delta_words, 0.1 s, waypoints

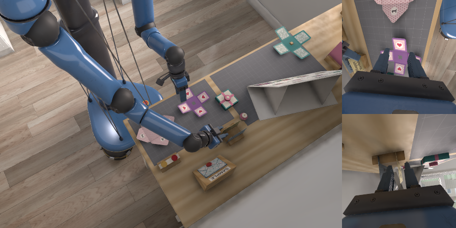R 259 1130 396, 68 60 41, -53 2 85, 28. L 72 1082 559, 17 94 -30, -33 34 88, 46. Base. Camera 1181, 2 92 39, 100 -2 0

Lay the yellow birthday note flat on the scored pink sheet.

R right 0 tipaway 0 close 28 L right 0 ccw 1 B500500500
